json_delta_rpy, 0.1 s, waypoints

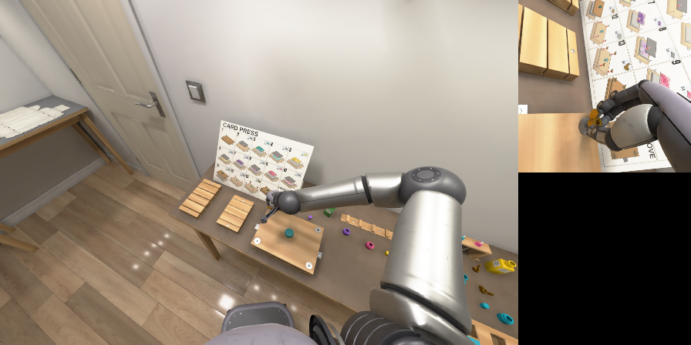R 475 -90 877, -1 -2 -100, 97 25 -2, 6, tips 12 29 104, 20 49 105, 5 48 105, -8 36 47. Base. Head -5 49. Camera 129 -8 1493, 66 -6 -75, -9 -100 0

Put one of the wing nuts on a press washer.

{"arm": {"position": {"x": -0.6, "y": -0.2, "z": -10.0}, "rotation": {"roll": -0.1, "pitch": 0.0, "yaw": 0.1}, "grip": 0.00, "thumb": {"thumb_x": 1.6, "thumb_y": 12.9, "thumb_z": -4.6}, "index": {"index_x": -0.8, "index_y": -6.7, "index_z": -1.8}, "middle": {"middle_x": 0.1, "middle_y": -5.5, "middle_z": -2.3}, "ring": {"ring_x": 0.0, "ring_y": 0.1, "ring_z": 0.0}}, "base": {"forward": 0.1, "left": 0.4, "turn_left": 0.1}, "head": {"pan": 0.6, "tilt": -0.2}}
